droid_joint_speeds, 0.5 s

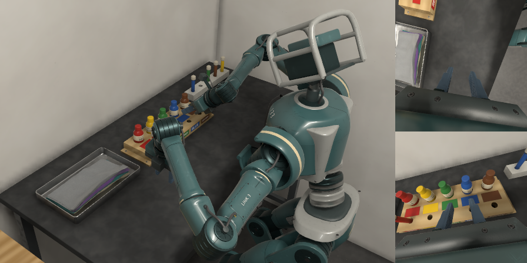R joints 102 24 -103 119 -134 86 102, 500 -52 111, 76 -3 -65, -4 -100 1, 36. L joints 118 97 -89 127 -70 99 -56, 307 361 171, 17 -20 -96, -98 1 -18, 38. Torso joints 295. Base. Camera -274 1147 1031, 42 -69 -58, -84 -54 4

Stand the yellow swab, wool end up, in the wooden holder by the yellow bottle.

[0.07, 0.75, -0.13, 0.22, -0.10, -0.36, -0.37, 0.67, 0.00, 0.00, 0.00, 0.00, -0.01, -0.01, 0.00, 0.65, 0.003, 0.000, 0.000, 0.000]
